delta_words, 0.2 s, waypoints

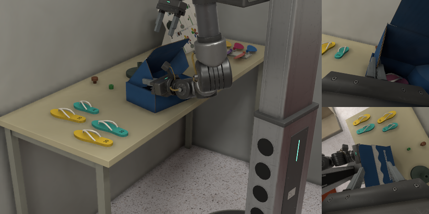R 15 510 1793, -30 90 -31, -70 1 71, 64. L -51 689 1723, -73 13 67, 67 -6 74, 2. Base. Camera 802, 0 42 91, 100 -1 0

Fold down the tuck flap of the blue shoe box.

R left 26 down 11 near 26 tipaway 4 tipright 4 L down 1 tipaway 0 open 2 B500500500
